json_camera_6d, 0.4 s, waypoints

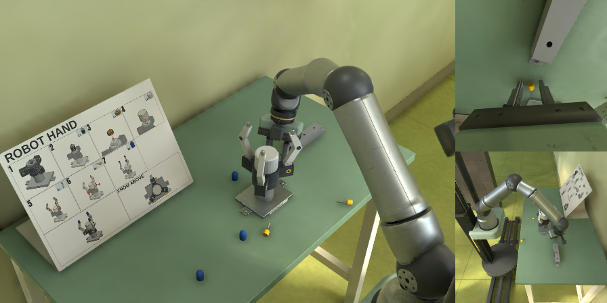R 131 26 1585, -12 91 39, 93 24 -29, 32. Base. Camera 1073, 0 -76 -65
{"arm": {"position": [0.131, 0.026, 1.585], "rotation": [0.355, -0.324, 0.877, 0.927, 0.244, -0.285], "gripper": 0.032}, "base": [0.000, 0.000, 0.000]}

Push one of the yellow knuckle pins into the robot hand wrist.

{"arm": {"position": [0.131, 0.027, 1.587], "rotation": [0.351, -0.327, 0.878, 0.929, 0.242, -0.282], "gripper": 0.000}, "base": [0.000, 0.000, 0.000]}
